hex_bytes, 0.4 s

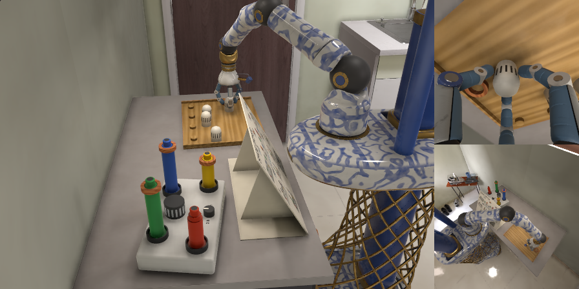R 30 707 1533, 0 100 0, -81 0 -58, 42, tips 0 -30 146, 24 14 145, -25 14 145. Base. Camera 1552, -2 51 86, 100 3 0

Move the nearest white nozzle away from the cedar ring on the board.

7FD7FF80A800800800A908007ED80B81880E8157E481081A800800800
